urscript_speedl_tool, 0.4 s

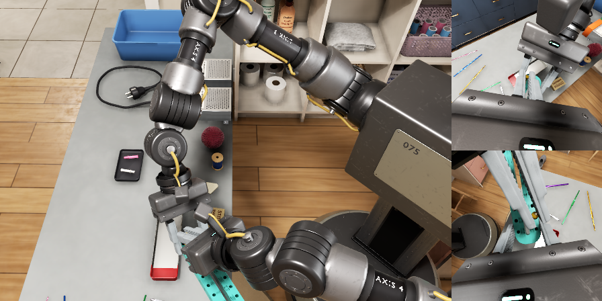R -67 777 361, 23 77 -60, -85 -13 -50, 50. L -73 721 349, -61 63 48, 71 16 69, 7. Camera 1675, 0 79 61, 100 0 0

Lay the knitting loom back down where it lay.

speedl(in_tool([0.000, 0.000, 0.000, 0.00, 0.00, 0.00]), a=5) # right
rq_move(163) # right
speedl(in_tool([0.017, 0.001, -0.049, 0.00, 0.00, 0.00]), a=5) # left
rq_move(255) # left
